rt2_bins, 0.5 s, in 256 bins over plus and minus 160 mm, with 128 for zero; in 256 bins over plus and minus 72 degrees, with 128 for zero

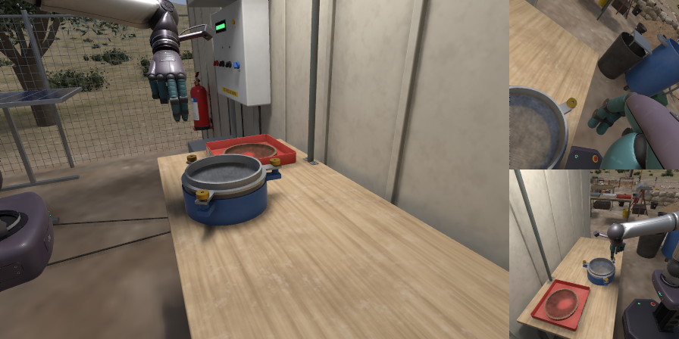R 466 -34 1038, -1 -1 -100, -35 -94 1, 52, tips 15 13 124, 23 81 125, 6 80 125, -10 40 66, -21 39 59. Base. Camera 243 -674 1162, 50 77 -39, 83 -56 -4

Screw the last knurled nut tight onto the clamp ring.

1 128 128 128 128 128 128 117 128 128 128 128 128 128 128 128 128 128 128 128 128 128 128 128 128 128
